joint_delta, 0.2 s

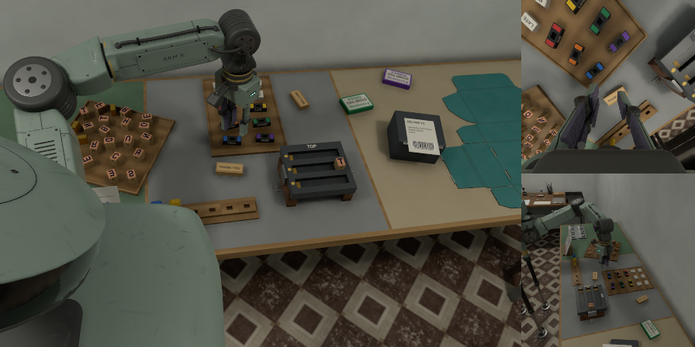R joints -20 110 84 95 -111 -93 -32, 667 -260 119, -1 -1 -100, -70 -71 1, 31. Torso joints 607. Base. Camera -33 -188 865, 59 -12 -80, -11 -99 7

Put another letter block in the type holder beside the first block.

R421502499513496499459500 T501
